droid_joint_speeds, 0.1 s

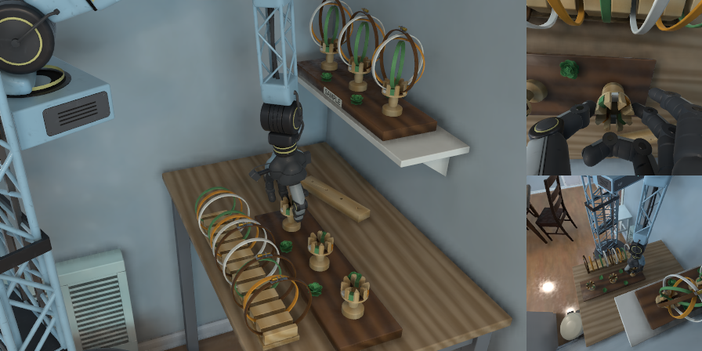R joints 28 61 0 114 -50 -4 -45, 574 -262 97, 14 -1 -99, 40 92 4, 57, tips 0 -42 175, 30 66 178, 0 38 180, -30 -25 119. Torso joints 781. Base. Camera -367 -1114 949, 60 61 -51, 71 -70 0

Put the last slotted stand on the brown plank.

[0.00, 0.00, 0.00, 0.00, 0.00, 0.00, 0.00, 0.72, 0.000, -0.107, 0.006, 0.000, 0.000, 0.000, 0.000, 0.080, 0.007, 0.000, 0.000, 0.000, 0.000, 0.000, 0.000, 0.00]
